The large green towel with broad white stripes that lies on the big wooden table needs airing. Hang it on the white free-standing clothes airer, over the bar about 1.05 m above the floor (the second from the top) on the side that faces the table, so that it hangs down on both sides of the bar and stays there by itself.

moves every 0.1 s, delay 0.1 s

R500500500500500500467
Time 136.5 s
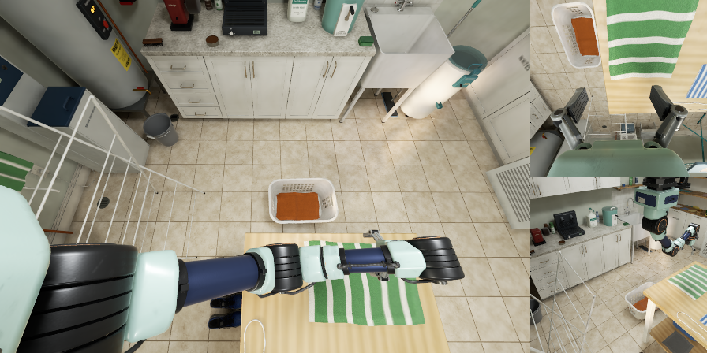C569 R577660244500600500500500400096e504623239

R498503498500498500500
R495508495500494500500
R491514490500489500500
R489519487500485500500
R487523485500483500500
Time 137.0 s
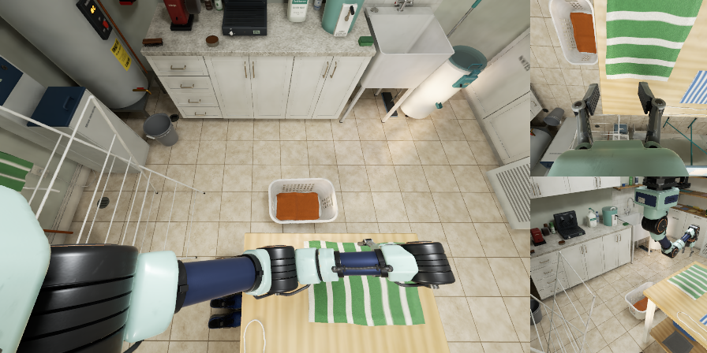C569 R574665240500600500514500401063e500627237

R486524484500481500500
R486524484500482500500
R487524486500482500500
R486525486500482500500
R487525485500482500500
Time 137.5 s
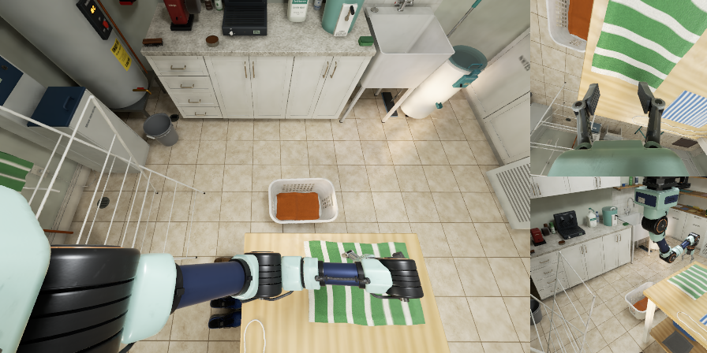C569 R567678232500600500546501411063e492633234

R487524486499482500500
R488526486499482499500
R488526487500482499500
R489526487500482500500
R489526488500482500500
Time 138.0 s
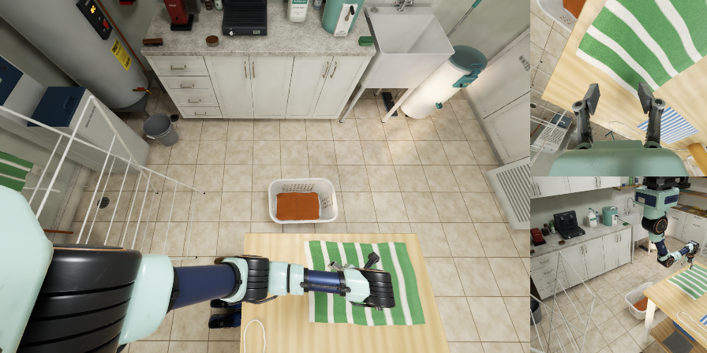C569 R561691225500600500572500431063e485637231

R490526489500482500500
R489528489500482500500
R491528490500482500500
R491529490499482499500
R492529491499482499500
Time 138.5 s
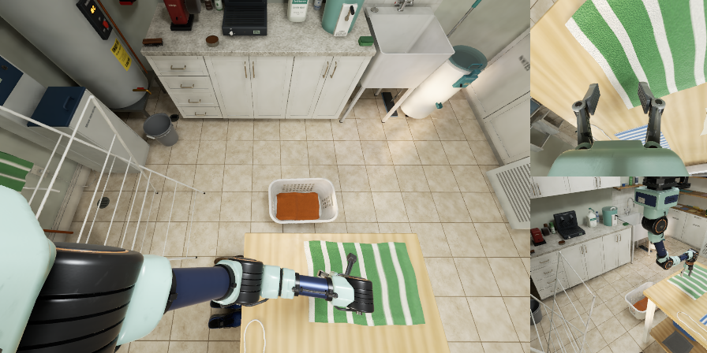C569 R556706220500600500591500458063e481638230

R493530493500482500500
R495530494500482500500
R496527495500483499500
R496525497500485499500
R498519498500489500500
